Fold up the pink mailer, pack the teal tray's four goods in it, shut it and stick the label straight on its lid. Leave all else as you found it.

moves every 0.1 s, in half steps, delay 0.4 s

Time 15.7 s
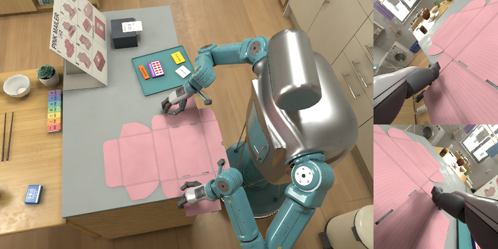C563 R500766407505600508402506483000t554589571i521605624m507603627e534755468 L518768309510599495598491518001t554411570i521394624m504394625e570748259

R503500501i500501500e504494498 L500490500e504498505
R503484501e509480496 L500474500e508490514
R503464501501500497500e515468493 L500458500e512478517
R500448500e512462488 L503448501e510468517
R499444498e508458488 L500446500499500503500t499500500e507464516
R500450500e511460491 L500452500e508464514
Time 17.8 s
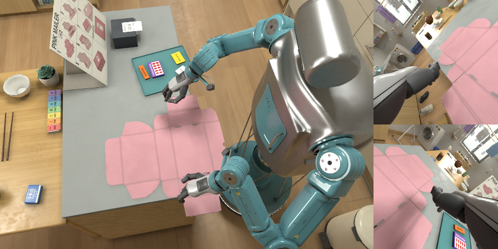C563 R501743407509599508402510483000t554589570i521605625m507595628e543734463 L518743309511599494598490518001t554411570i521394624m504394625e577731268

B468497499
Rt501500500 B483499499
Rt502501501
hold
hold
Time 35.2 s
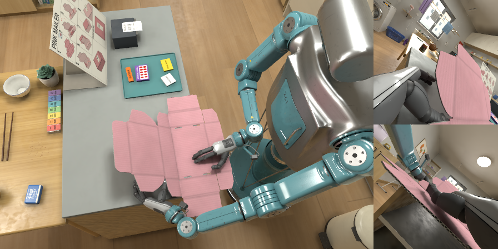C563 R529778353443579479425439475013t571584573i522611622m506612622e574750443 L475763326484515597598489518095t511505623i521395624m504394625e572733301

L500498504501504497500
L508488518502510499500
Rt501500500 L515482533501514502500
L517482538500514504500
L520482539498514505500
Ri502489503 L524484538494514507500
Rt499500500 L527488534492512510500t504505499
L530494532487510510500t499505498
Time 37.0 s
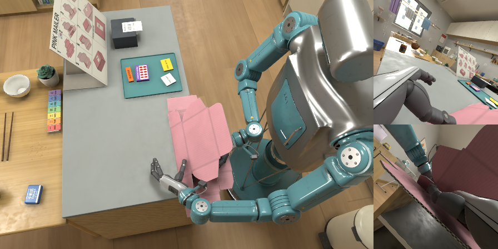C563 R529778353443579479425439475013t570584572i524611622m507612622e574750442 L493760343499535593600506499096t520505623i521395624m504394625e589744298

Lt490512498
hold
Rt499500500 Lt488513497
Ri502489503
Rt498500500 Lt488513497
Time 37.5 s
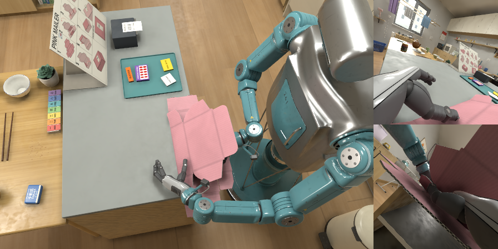C563 R529778353443579479425439475013t572584572i525611621m507612622e574750442 L495762342499541591600504499090t529499624i521395624m504394625e591744297

Lt488513497
hold
Rt501500500 Lt488512498
Rt502500500 Lt490512498
Ri502489503 Lt488512498
Lt489512498
Lt490512498
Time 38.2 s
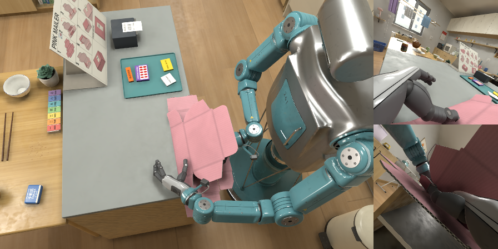C563 R529778353443579479425439475012t571584572i525610621m507612622e574750442 L495762342499540591600504499091t529500623i521395624m504394625e591744297

Lt488512497
Lt488513497
Lt490513497
Rt499500500 Lt488513498
Lt488512498
Rt499500500 Lt489513498
Rt498500500 Lt490513497
Rt499500500 Lt488513497
Rt501500500 Lt489513497
Lt490513497
Rt502500500
Lt489513497
Lt489512498
Lt490512498
hold
Rt499500500
hold
Rt499500500 Lt489513497
Rt499500500 Lt490513497
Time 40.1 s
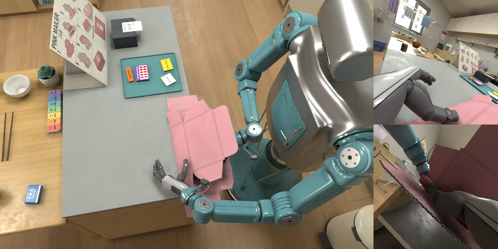C563 R529778353443579479425439475012t572584572i525610621m507612622e574750442 L495762342499541591600504499091t529501623i521395624m504394625e591744297

Rt498500500 Lt488513497
Rt499500500 Lt490514497
Rt501500500 Lt489513497
Lt490514497
Rt502500500 Lt489513497
Lt490514497
hold
Lt489513497
Lt490514497
Lt489514497
Rt499500500 Lt490514497
hold
Rt498500500 Lt488514497
Lt490514497
Lt488514497
Rt501500500 Lt490515497
Rt502500500
Lt490515496
Lt488515496
hold
Lt488515497
hold
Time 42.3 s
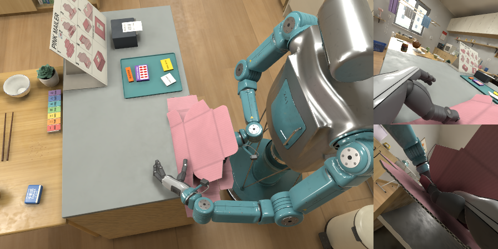C563 R529778353443579479425439475012t572584572i525610621m507612622e574750442 L494763342499541591600504500091t529501623i521395624m504394625e591744297

Lt490515497
Rt499500500 Lt488515496
Lt488516496
Rt499500500 Lt489516496
Rt498500500 Lt488516496
Rt499500500 Lt490517496
Rt501500500 Lt488517495
hold
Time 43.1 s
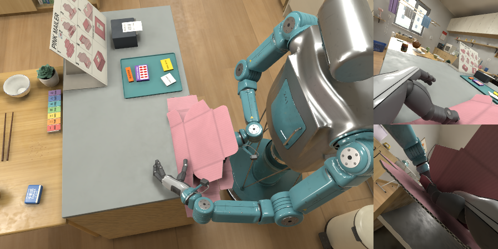C563 R529778353443579479425439475012t571584572i525610621m507612622e574750442 L494762342499541591600504500092t529501623i521395624m504394625e591744297

Lt490517495
Rt501500500 Lt488516496
hold
Lt490517496
Lt488518495
Lt488519494
Rt499500500 Lt489519494
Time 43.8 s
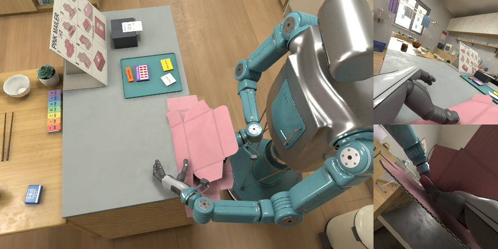C563 R529778353443579479425439475012t572584572i525610621m507612622e574750442 L494762342499541591600504499092t528502623i521395624m504394625e591744297

Lt490520494
Rt498500500
Lt487519495
Lt488520494
Rt501500500 Lt489521493
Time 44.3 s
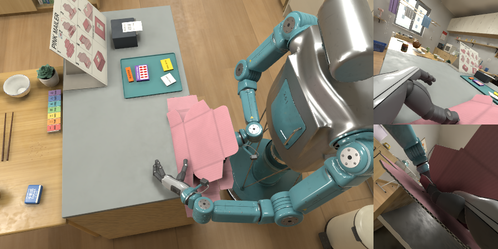C563 R529778353443579479425439475012t572584572i525610621m507612622e574750442 L494762342498541591600504500093t528502623i521395624m504394625e591744297

Rt502500500 Lt487522492
Lt488523492
Lt489524492
Lt489525491
L512522508t489526490
L510518507t486527489
L503502501503502503500t486528489
Rt499500500 L496488491510500502500t486526489
Ri501489502 L485484481512496503500
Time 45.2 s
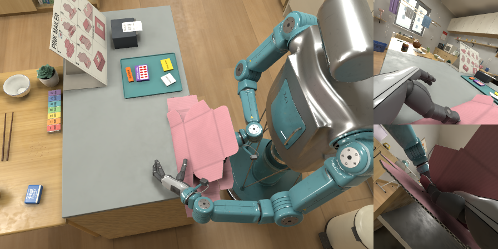C563 R529778353443579479425439475012t572584572i525610621m507611622e574750442 L494762342498541591600504500094t529503624i521395624m504394625e591744297

Rt499500500 L476486471511494504500t491512494
Rt498500500 L471492465511492504500t494505497
Rt499500500 L467496462509490505500t497499501
Rt501500500i502490503 L465500461506490504500t498494503
L461502463501490502500t501492505
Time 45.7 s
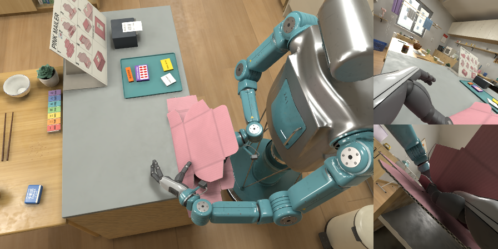C563 R529778353443579479425439475011t572584572i525609621m508611622e574750442 L492758340496534594600505502096t520527615i521395624m504394625e589744297

L461506463497490499500t500490505
Rt501500500 L466504454496488500500t502490505
L486504425493484499500t499491504
L506506398488478497500
L516504385485474496500
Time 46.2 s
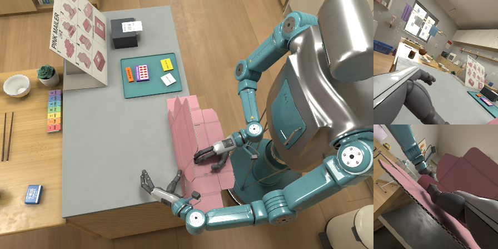C563 R529778353443579479425439475011t572584572i526609621m508611622e574750442 L482756331488530595599507511096t516523618i521395624m504394625e583740297

L516502396488478497500
Rt499500500 L509502439493488499500
L501504478
Rt498500500
hold
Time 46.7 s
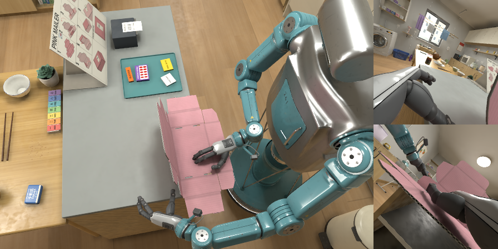C563 R529778353443579479425439475011t573584572i526609621m508611622e574750442 L481757307472539588596507528096t516513623i521395624m504394625e586739289

hold
Rt501500500
Rt502500500 L497504499
L495506498
hold
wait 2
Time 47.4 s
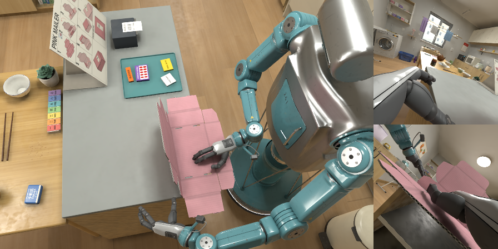C563 R529778353443579479425439475011t570584572i526609621m508611622e574750442 L482757302469541586595508530096t516513623i521395624m504394625e589739286

Lt518487501
Lt519478503
Rt499500500 Lt516468503
Lt511465498
Rt499500500 Lt508462492
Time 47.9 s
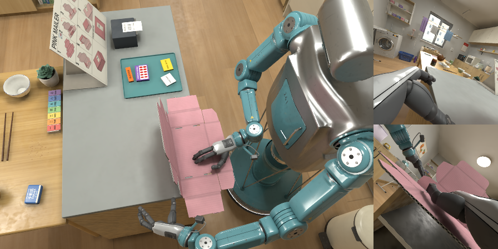C563 R529778353443579479425439475011t572584572i526609621m508611622e574750442 L482757302469541586595508530096t516512623i521395624m504394625e588739286

Rt498500500 Lt506463488
Rt499500500 Lt502465483
Rt501500500 Lt498469479
Lt496472476
Lt496479478
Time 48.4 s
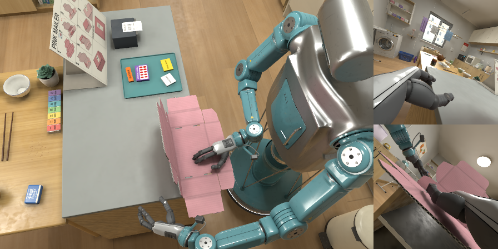C563 R529778353443579479425439475011t571584572i526609621m508611622e574750442 L482757302469541586595508530054t540464622i521395624m504394625e588739286

Lt498488485
Rt501500500 Lt506494488
Lt506498494
Lt508498493
Rt499500500 Lt508496492
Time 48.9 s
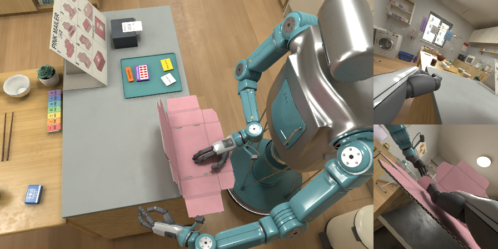C563 R529778353443579479425439475011t572584572i526609621m508611622e574750442 L482757302469541586595508530010t540419590i521395624m504394625e588739286

Lt507496492
Lt505497494
Rt499500500 Lt502498496
Rt498500500
Rt499500500
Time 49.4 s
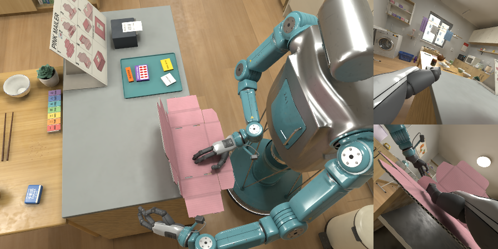C563 R529778353443579479425439475011t572584572i526609621m508611622e574750442 L482757302469541586595508530004t550414578i521395624m504394625e588739286

Rt501500500 Lt500500499
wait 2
R499490507512488477500 L547496492490508498500
R498452514516476468500t501500500e454474539 L599488485478518495500
R490442518522464472500i500492502e430458550 L624482487472522495500
R481448520525454482500m501494501 L623482494472524497500t500500499e600488439
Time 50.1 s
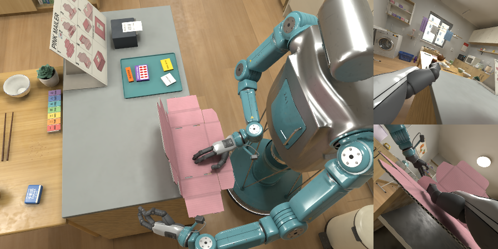C563 R529778353442579479425439475011t572584572i526609621m508611622e574750442 L482757302469541586595508530002t553411572i521395624m504394625e588739286

R471466522525448488500t499500500 L622488506473528504500
R463478521526446490500 L621494515471534509500
R462484522526446490500m500499500 L620500526468538517500t499500499
R461486520526446490500t499500500 L618504536468542521500
R461488520526446490500t499500500 L614512547468540526500
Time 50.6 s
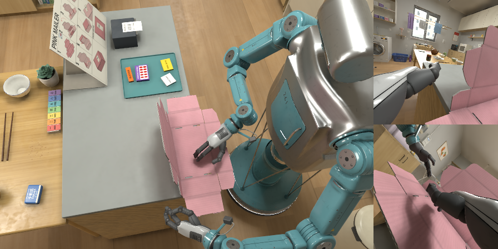C563 R527768357463591480428459445000t573584572i527599623m508595625e562742452 L509755300484559579599510513002t553411571i521395624m504394625e608739274

R461488520526446490500t499500500 L608518554470536531500
R461488520526446490500t501500500 L602528563478522543500t502499501
R459488521524448491500 L594536571486510555500
R459488521525448493500 L587542575489504562500
R463488519525450493500 L579548576489502562500e608516655
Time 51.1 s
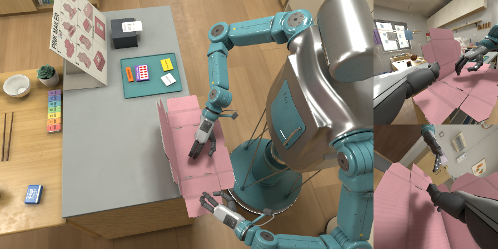C563 R518764363478597489463482409000t571584572i527599623m509594626e543719462 L540757308494579561593527475002t552411570i521395624m504394625e633735268

R478492510515468493500 L569556578488502560500e580512666
R493498503505488496500 L560560583490502555500e549502636
L541568585498502543500e518500578
L521580585504500529500e490510531
Rt499500500 L497588580505500515500e466526502
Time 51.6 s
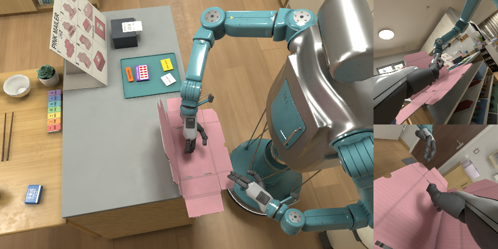C563 R508761368486599503508504400000t572584572i527599623m509594626e532697458 L562767327457574552566565463001t554410571i521395624m504394625e664738294

L484586571502500505500e451534494
Rt499500500 L487556543e464524492
Rt499500500 L496522515498502501500
hold
Rt501500500
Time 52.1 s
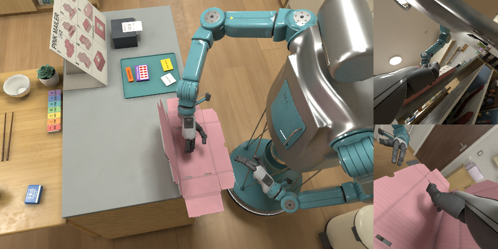C563 R508761368488599504510505401000t572584572i527599623m509594626e531697456 L567786349437557552545582464001t554410571i521395624m504394625e667741314

hold
R500500500
Rt501500500 L502498499
hold
L502498499
hold
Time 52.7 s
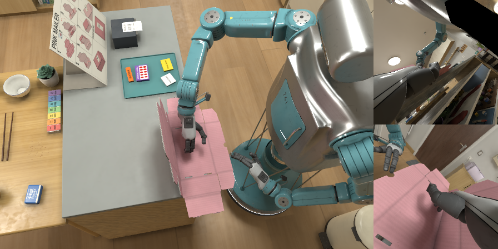C563 R508761368488599504510505401000t572584572i527599623m509594626e531697456 L566791353437557552544582464001t554410571i521395624m504394625e663744314

Rt499500500
hold
Rt505483515i494488502m495493500
Rt499461534i494493502m495498500
Rt477440546i496498502m496502500
Rt445438538
Rt449455520i500502500
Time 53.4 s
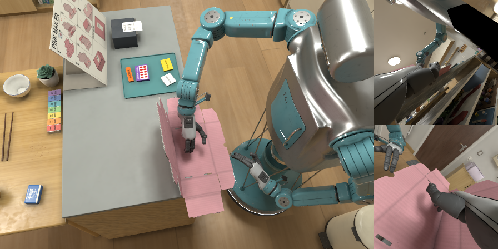C563 R508761368488599504510505401000t572584572i527599623m509594626e531697456 L566791352437557552544582463001t554410571i521395624m504394625e663744313

Rt463474505 Lt499501500
Rt485486499
Rt493492499
Rt496496499 Lt499500499
Lt498500499
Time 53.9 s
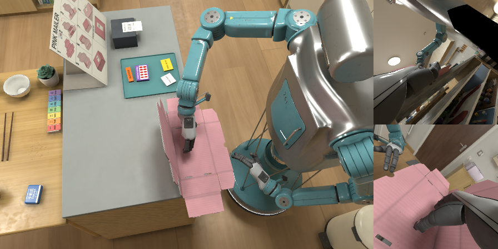C563 R508761368488599504510505401067t532513625i521594626m504594626e531697456 L566791352437557552544582463001t554410571i521395624m504394625e663744313

Lt499500499
Lt501500500
R500506500 Lt502500501
R500518500
R500526500
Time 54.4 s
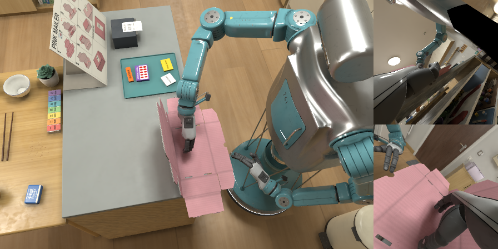C563 R508761368488599504510505401080t515499625i521594626m504594626e531697456 L566791352437557552544582464001t553411570i521395624m504394625e663744313

R500526500
R500526500
R500528500
R501532502
Le501502522
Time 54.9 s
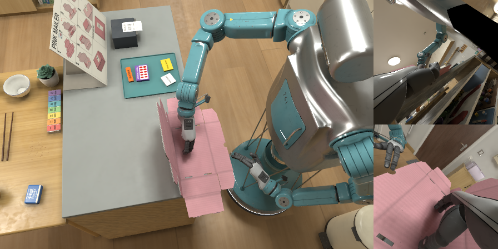C563 R508765368488599504510505401080t515499624i521594625m504594626e532698456 L566791352437557552544582464001t554411571i521395624m504394625e663744314

Ri500504500 Le501502535
L469500499
Ri500505500 L426500501
Ri501505500 L426482501
Ri501506500 L468454502
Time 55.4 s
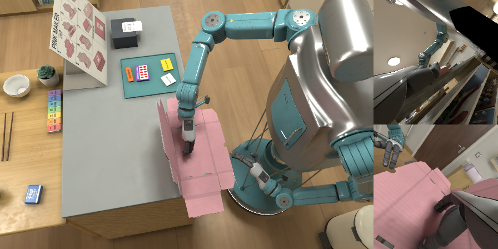C563 R508766368488599500510501401079t515499624i521591625m504594626e533701456 L566791353437557552544582463001t554411571i521395624m504394625e663744315

L497434497495500494500
Ri501506499 L495424494490500487500m499498500
L482428490488500483500m498495499
Ri502506499 L478442490487500482500m498491498e483486400
L476450491487500482500m498488497e474492424
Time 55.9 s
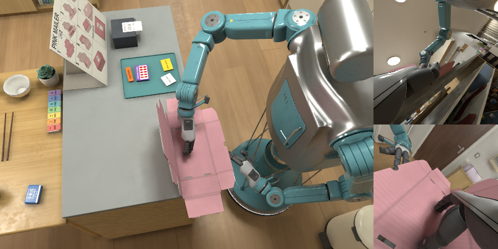C563 R508766368488599499510500401079t515499624i520593626m504594626e533701456 L556785353437558552544581463001t554411571i521395624m505396626e657748316

L473450493485500481500m499487496e472508478
Ri502506500 L467452491480500476500m499488496e466524522
L460460485477498469500e444538541
L452468482472496462500m500495498
Ri503505499 L450474483469496461500m500496499
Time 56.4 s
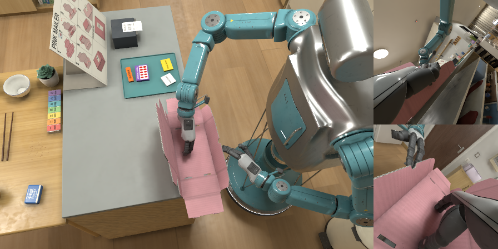C563 R508766368488599499510501400080t515499624i520593625m504594626e533701456 L553771351447572545555570454001t554411571i521395624m504394626e657744296

Ri503505499 L449486486469498461500m499499500
L452502487473498466500m497502502
L456520490481498473500m495504503
Ri503504500 L467526491488498483500m493507503e447496494
L483524492m491507503e476496491
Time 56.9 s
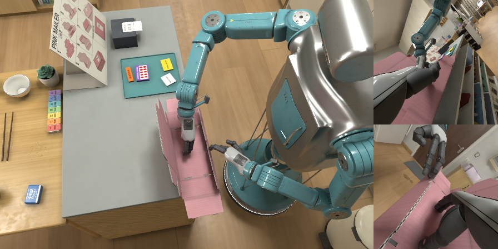C563 R507766368487599499509501400081t515499624i520595625m504594626e533701457 L543761347472594522572535440003t554411571i521395624m506391624e638753303

Ri504503500 L489526490m490504502
Lm490501501
Ri504502500 Lm490497500
Lt499500500m489493498
Lm489491497
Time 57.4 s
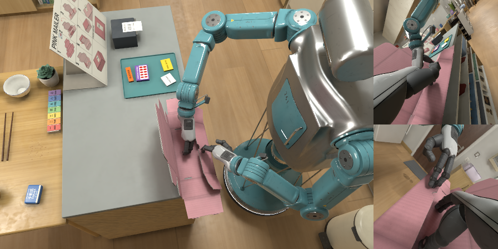C563 R508766368487599500509501400081t515499624i520596625m504594626e533701456 L536761347484598512574520436000t554411571i521395624m506397626e618753302

Ri505501500 Lm489489497
Lt499500499m489488497
Ri505500500 Lm489490498
Lm489492499
Ri506499500m501500500 Lt502500500m490494500
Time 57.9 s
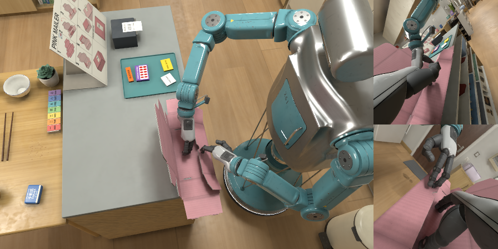C563 R507766368487599499509501400081t515499624i520596625m504594626e533701456 L536761346484598512574520436001t553411571i521395624m504395624e619754302

Lm491497501
Ri506498501 Lm492499502
Lm492500502
Ri506497501
L491522489495494489500m493498502
Lm493496501
Ri505496501 Lm493494500
Rm499500500 Lm493492499
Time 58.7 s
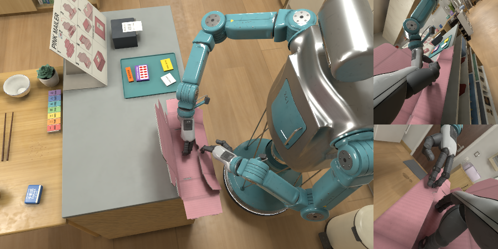C563 R507766368487599500508501400081t515499624i521596625m504594625e533701456 L536761347484598512574521436001t554411570i521395624m504396625e619754302

Ri505496502 Lm492490498
Ri505495502 L491524491m492489497
Lm491488496
Lm490488496
hold
Lm490491499
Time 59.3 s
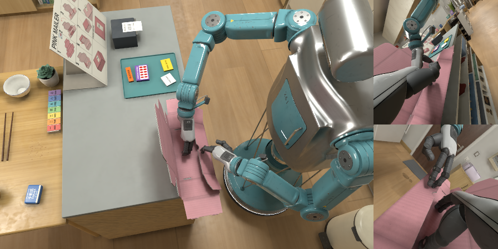C563 R507766368487599500508501400081t515499624i521595625m504594625e533701456 L536761346484598512574520436001t555411570i521395624m505395626e618753302

Ri506495500 Lm490494500
Lm490498501
Lm490500502
Lm490501503
Lm490501503
Ri505494501 Lt499500500m491499502
Lm491497500
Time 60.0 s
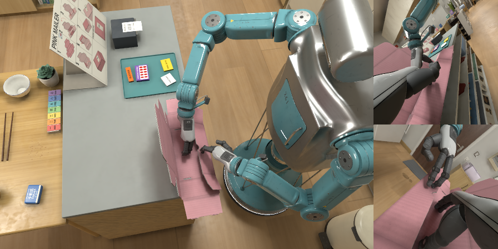C563 R507766367487599499508501400080t515499624i521595625m504594625e533701456 L537761346484598512574520436001t555411570i521395624m504394624e618754302

Lm491494499
Ri505493502 Lt499500500m492492497
Lm492490496
Lt499500500m492489496
Lm492489497
hold
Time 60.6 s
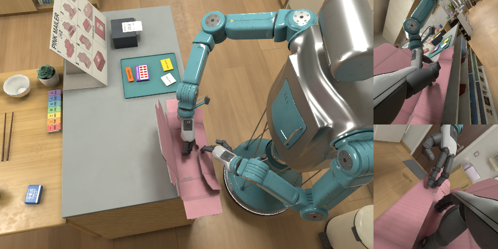C563 R507766367487599500508501400080t515499624i521595625m504594625e533701456 L536761346484598512574520436001t554411570i521395624m504395626e618754302

Lt501500501m493493500
Lm493497502
Lm493500503
Lm493502503
Ri505493500 Lm492501503
Lm492499502
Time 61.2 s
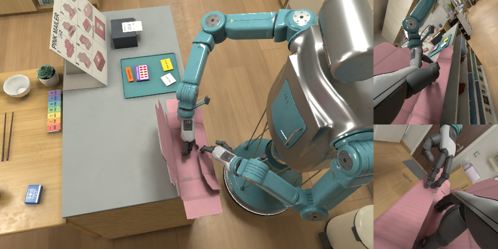C563 R507766367487599499508501400080t515499624i521595626m504594625e533701456 L537762346485598512574519436001t553411570i521395624m504393623e618754302

Lm491496501
Lm491494499
Ri504493501 Lm490492497
Lm490491495
Ri504493502 Lm490490494
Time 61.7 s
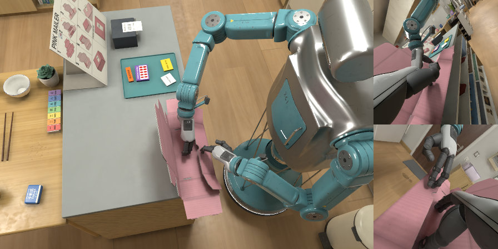C563 R507766367487599499508501400080t515499624i521595625m504594625e533701456 L536761346484598512574520436000t554411571i521395624m504396627e618754302

Lm490490495
Ri504492502 Lm490491498
Lm491497501
Lm492504504
Lm492508505
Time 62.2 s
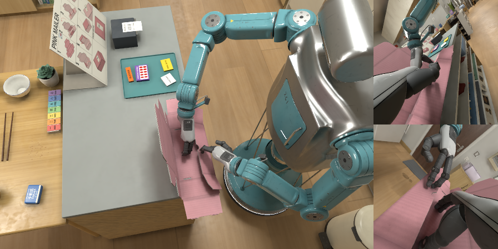C563 R507766367487599500508501400080t515499624i521595625m504594625e533701456 L537762346485598512574519436001t554411571i521395624m504393622e618754302

Lm493508505
Lm493509505
Lm493505504
Lm493502502
Lm493498499
Lm493495497
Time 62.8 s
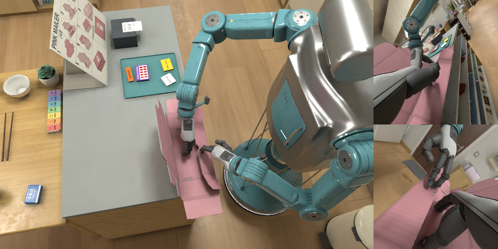C563 R507766367487599499508500400080t515499624i521595626m504594625e533701456 L536761347484598512574520436000t554411571i521395624m504396626e618753302

Lm493493495
Lm493493494
Lm493492495
Ri504492501 Lm493493498
L504508494502496499500m493499503
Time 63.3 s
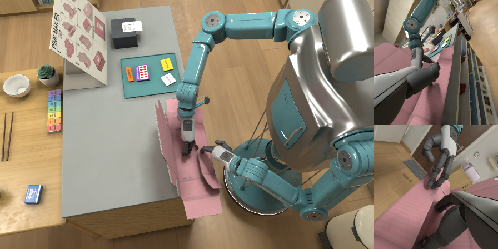C563 R507766367487599499508500400080t515499624i521594626m504594625e533701456 L536761346484598512574520436001t554411571i521395624m504395626e618754302

L526494495510496508500m494508505
L544494500519496518500m496508505
Ri504493500 L553508506524498524500m501508505
L559522508522500523500m507505504
L560530510515500518500m510500502
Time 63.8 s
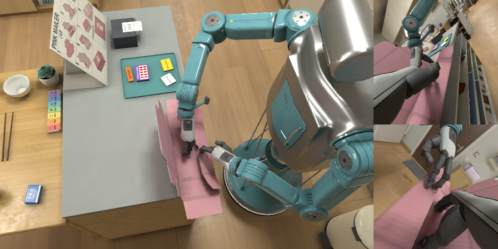C563 R507766367487599499508500400080t515499624i521594626m504594625e533701456 L537762346484598512575520437002t554411571i521395624m503391622e619754302

Ri504493501 L553526487504500509500m506496499e586466485
L544516442490498498500m500494497
Ri504493502 L534508410480498494500m497495497
L527506400477500493500
L521510398474500496500e523450430
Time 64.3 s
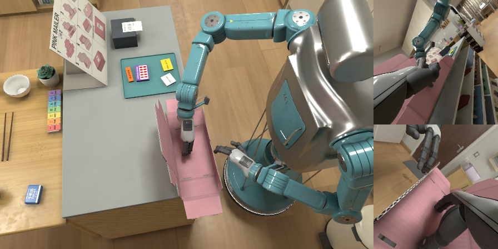C563 R507766367487599499509500400080t515499624i521594625m504594625e532701456 L549763348465589528569545443000t554411571i521395624m505400629e647749299

Re497496488 L515516398471502500500e523448439
L510516421477504502500e515458456
L503508459
hold
Ri503494501
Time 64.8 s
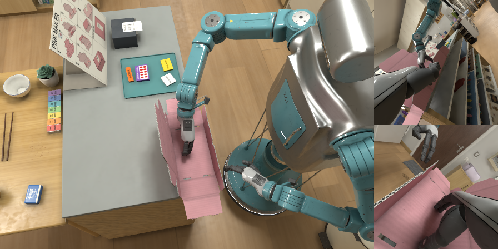C563 R507766367487599499509500400080t515499624i521594625m504594625e533701456 L559765326467593513570534437001t554411571i521395624m505394626e658737283

hold
Lt499500499
Lt499501499
L498504501
Lt501500500
L498502501
